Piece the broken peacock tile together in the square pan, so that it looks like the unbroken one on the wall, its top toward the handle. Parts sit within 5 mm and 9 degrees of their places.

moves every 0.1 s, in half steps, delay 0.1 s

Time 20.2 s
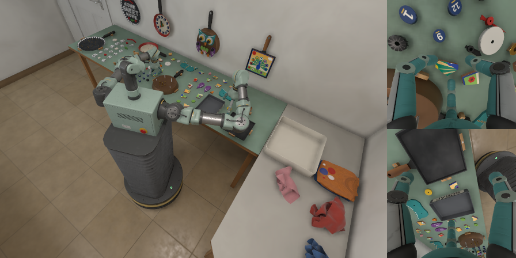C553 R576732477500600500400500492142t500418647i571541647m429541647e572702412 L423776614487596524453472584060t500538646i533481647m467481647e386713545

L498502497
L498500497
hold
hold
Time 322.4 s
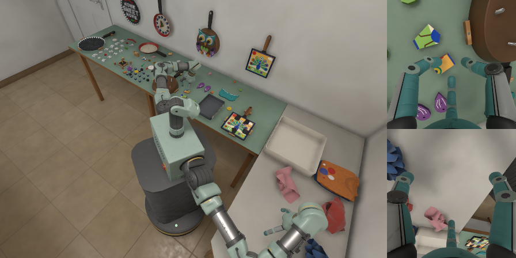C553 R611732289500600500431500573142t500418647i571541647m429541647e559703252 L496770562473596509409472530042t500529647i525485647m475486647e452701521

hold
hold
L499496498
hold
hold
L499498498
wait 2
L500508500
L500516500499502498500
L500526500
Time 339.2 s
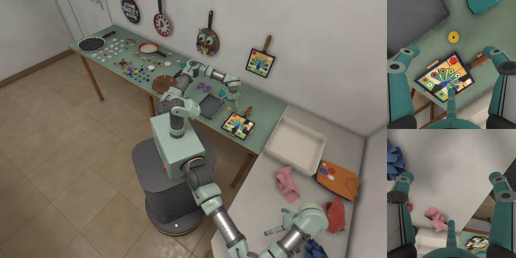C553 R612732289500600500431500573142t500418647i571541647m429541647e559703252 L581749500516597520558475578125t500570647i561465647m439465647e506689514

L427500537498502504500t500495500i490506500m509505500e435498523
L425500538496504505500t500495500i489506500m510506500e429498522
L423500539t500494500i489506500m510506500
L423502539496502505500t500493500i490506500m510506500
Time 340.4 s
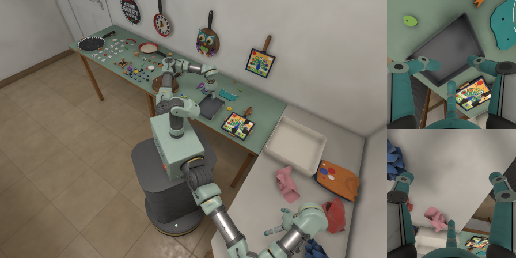C553 R612732289500600500431500573142t500418647i571541647m429541647e559703252 L540751521510599512563485576050t500537639i527485633m472484634e464693522

L425500538496502505500t500494499i495503498m504502497
L425500538498502504500t500504504i499500500m502501499
L424502537498504504500t500502500i501500500
L424500537498504504500t500498495i502499501
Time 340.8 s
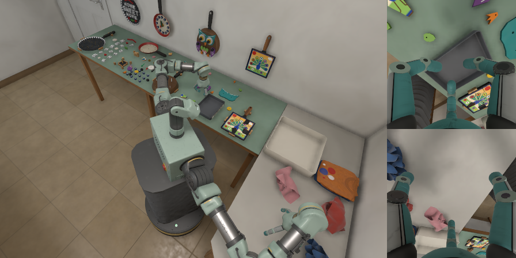C553 R612732289500600500431500573142t500418647i571541647m429541647e559703252 L528751527508599510565488575045t500534639i524486632m474485632e454695521

L424500537496502505500t500497496i499500499m502501499
L425500538496502505500t500497498i495503498m505503498
L425500538496502505500t500500499i499500500m501500500
L425500538496504505500t500498498i497502499m503501499
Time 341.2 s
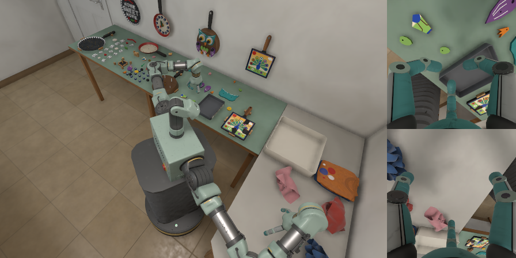C553 R611732289500600500431500573142t500418647i571541647m429541647e559703252 L513751535505600507567492574039t500531634i522487631m477487631e441700518

L427504537t500499499i503498501m497498501
L427510537495502503500
L430522535495502503500
L435534532496504505500i502499501
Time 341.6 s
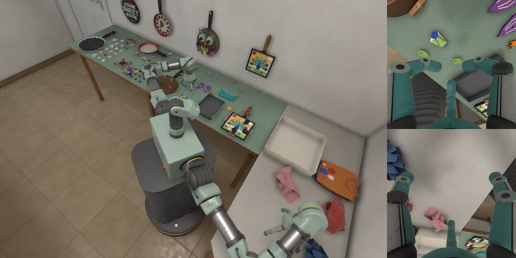C553 R611732289500600500431500573142t500418647i571541647m429541647e559703252 L501753541504600504568495573042t500530633i524486632m475485632e434702515

L447550528498504504500
L459562520498504504500
L471570513498502504500
L482572509498502504500
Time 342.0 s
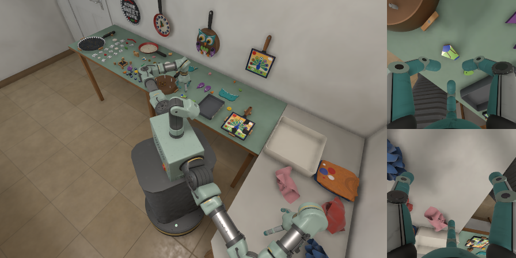C553 R611732289500600500431500573142t500418647i571541647m429541647e560703252 L492763546501600501570498572043t500530633i526485633m475485632e429705513

L489564504
L496550500
L497528499500500500500
hold
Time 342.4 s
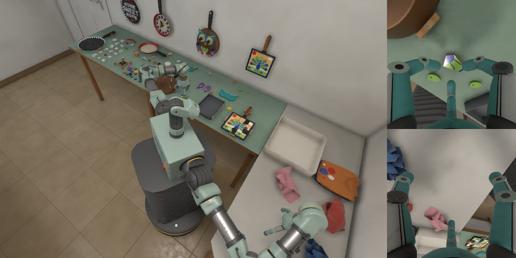C553 R611732289500600500431500573142t500418647i571541647m429541647e560703252 L490774547500600500570500571043t500530633i526485633m475485632e429705513

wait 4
L499498498
L501498497
hold
hold
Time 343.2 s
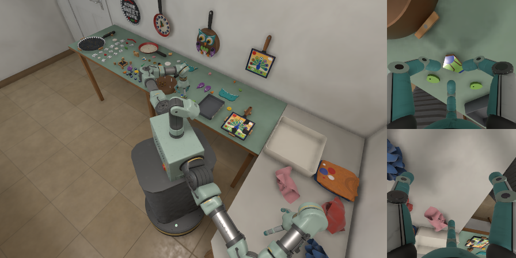C553 R611732289500600500431500573142t500418647i571541647m429541647e560703252 L490775546500600500570500571043t500530633i526485633m475485632e429705513

hold
L496508498
L497518495499502498500
L497526495
L498528497
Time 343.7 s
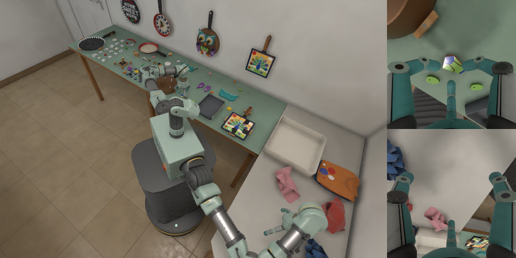C553 R611732289500600500431500573142t500418647i571541647m429541647e560703252 L490776546500600500570500571043t500530633i526485633m475485632e429705513

L497526499
L497522499t500495500i496502500m503502500
L499514498t500487500i490506500m510506500
L499508498i490506500
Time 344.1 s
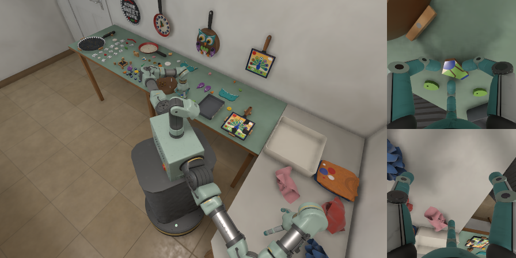C553 R611732289500600500431500573142t500418647i571541647m429541647e560703252 L490782546500600500571500571039t500527633i524486633m476486632e430705513

Lt500501499i499501499m501501499
Lt500500497i496503496m503503496
Lt500498496i495503495m504503495
Lt500495498i494503497m506503497
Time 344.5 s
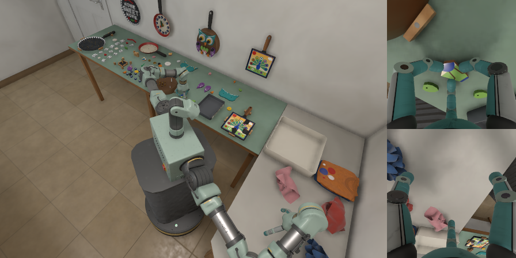C553 R611732289500600500431500573142t500418647i571541647m429541647e560703252 L490783546500600500571500571032t500524632i521488632m479488632e430705513

Li493503497m506504497
Lt500495498i493504497m507504497
Lt500494498i492505496m508505496
Lt500494497i491505495
L497494499t500493497i490506495m509506495
L497488499
L497476499t500492496i490506494m510507494
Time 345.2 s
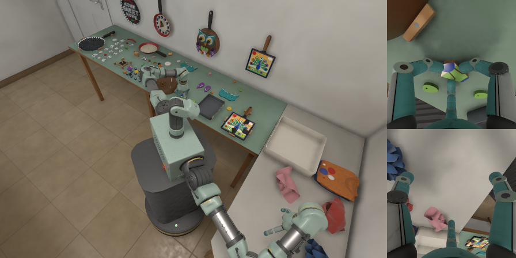C553 R611732289500600500431500573142t500418647i571541647m429541647e560703252 L490782546500600500571500571031t500523632i520488632m479487632e430705513

L500464500
L500456500
L499456498i492506495m507509495
L499468498
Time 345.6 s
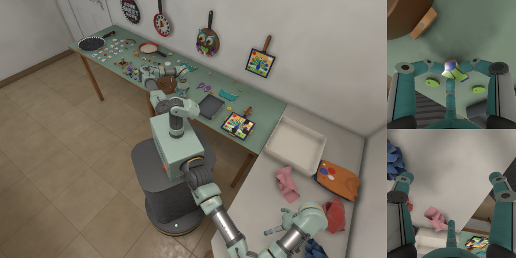C553 R611732289500600500431500573142t500418647i571541647m429541647e560703252 L490777546500600500571500571030t500524633i519488632m481487632e429705513

hold
hold
hold
L497482499
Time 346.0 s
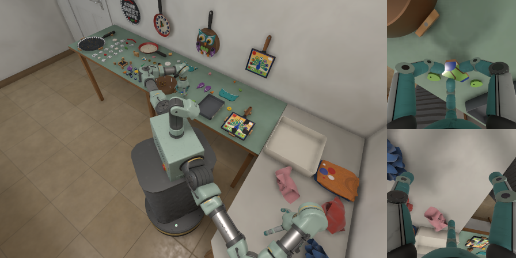C553 R611732289500600500431500573142t500418647i571541647m429541647e560703252 L490774546500600500571500571030t500524633i518488632m481487632e429705513

L499462498500502500500i493507496m507510495
L504436495500506500500
L512422488500512500500
L532412469500522500500t500493496i497504498m503508497
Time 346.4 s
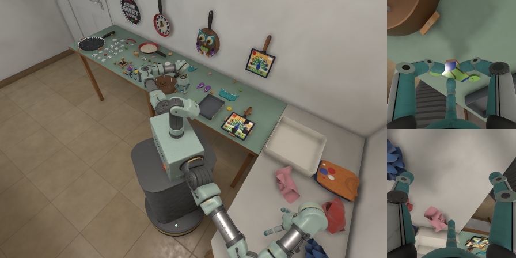C553 R611732289500600500431500573142t500418647i571541647m429541647e560703252 L491767545500600500572500569030t500525633i518489632m481488632e428704513

L555414448500530500500
L584436426500538500500t500491495i497505497m504508496
L602462410500542500500i498504498m504507496
L614484398500544500500
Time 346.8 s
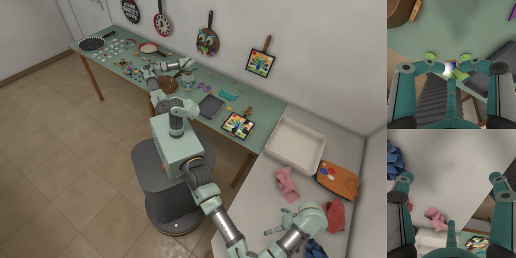C553 R611732289500600500431500573142t500418647i571541647m429541647e560703252 L504753534500600500586500551030t500525633i519489632m480488633e437701516

L616494395500544500500e601474528
L616498395500544500500e612470526
L615498396500544500500m505508496
L615498396499544498500t500491494i496505497m506509495
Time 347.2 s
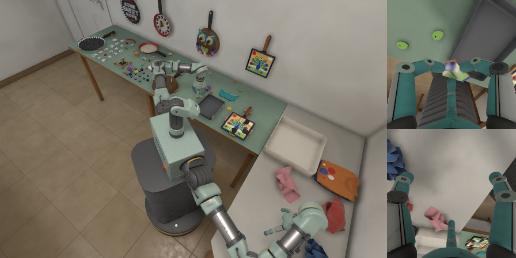C553 R612732289500600500431500573142t500418647i571541647m429541647e559703252 L523752517500600501596500529031t500525633i519490632m479488633e450698520

L615498396499544498500t500490494i495505496m507509494
L616498397499544498500t500492495i498503498m504507496
L616498397499544498500t500493496
L616498397499544498500t500492495
